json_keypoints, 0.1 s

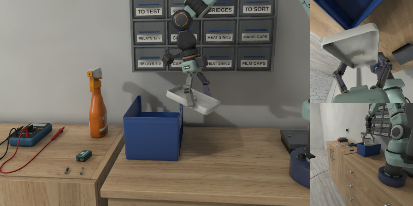R 180 -247 176, -8 24 -97, -95 -31 0, 79. Camera 783 348 403, -59 -76 -27, -79 62 -2
{"arm": {"points": [190.2, -275.4, 291.8, 227.6, -231.7, 175.3, 133.2, -262.7, 175.7]}}

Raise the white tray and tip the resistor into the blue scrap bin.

{"arm": {"points": [205.8, -284.9, 315.6, 250.7, -264.7, 196.4, 157.2, -279.1, 196.3]}}
